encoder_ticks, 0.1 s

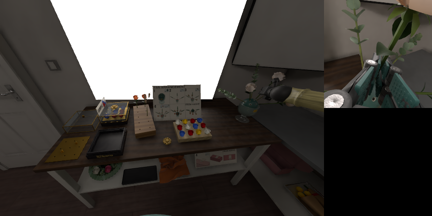R joints 131 62 42 95 35 39 -86, 944 -584 1070, 90 -27 -33, -34 -92 -18, 4. Torso joints 525. Base. Camera 138 13 1394, 82 13 -55, 16 -99 0
3542,2759,2528,3124,2441,2491,1075,4,525,0,0,2048

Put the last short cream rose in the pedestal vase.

3534,2756,2529,3121,2434,2488,1086,0,525,0,0,2048
